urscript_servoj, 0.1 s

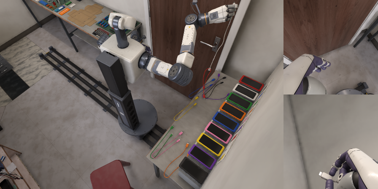R joints 38 130 -5 122 32 -78 132, 380 -550 1516, 84 -53 -11, -33 -67 67, 2, tips 18 34 106, 18 57 108, 6 44 65, -10 43 57, -22 41 52. L joints 14 27 -26 126 51 -96 53, 364 63 864, -50 -44 -74, -86 21 46, 96, tips 15 12 123, 21 -106 124, 4 -106 125, -13 -107 122, -28 -104 102. Torso joints 690. Base. Camera -589 -728 2104, 39 39 -84, 59 -80 -10
servoj([0.6646, 2.2748, -0.0862, 2.1241, 0.5535, -1.3613, 2.3035]) # right
rq_move(251) # right
set_thumb([0.018, 0.034, 0.106]) # right
set_index([0.018, 0.057, 0.108]) # right
set_middle([0.006, 0.044, 0.065]) # right
set_ring([-0.010, 0.043, 0.057]) # right
set_little([-0.022, 0.041, 0.052]) # right
servoj([0.2399, 0.4633, -0.4617, 2.2011, 0.8923, -1.6793, 0.9283]) # left
rq_move(0) # left
set_thumb([0.015, 0.012, 0.123]) # left
set_index([0.021, -0.106, 0.124]) # left
set_middle([0.004, -0.106, 0.125]) # left
set_ring([-0.013, -0.107, 0.122]) # left
set_little([-0.028, -0.104, 0.102]) # left
set_torso([0.690])
set_base([0.000, 0.000, 0.0000])

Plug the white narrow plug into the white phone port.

servoj([0.7023, 2.2926, -0.0873, 2.0717, 0.6694, -1.3806, 2.2574]) # right
rq_move(255) # right
set_thumb([0.018, 0.037, 0.104]) # right
set_index([0.019, 0.052, 0.106]) # right
set_middle([0.006, 0.044, 0.064]) # right
set_ring([-0.010, 0.042, 0.056]) # right
set_little([-0.021, 0.041, 0.052]) # right
servoj([0.2412, 0.4633, -0.4613, 2.2030, 0.8935, -1.6819, 0.9302]) # left
set_base([0.000, 0.000, 0.0006])
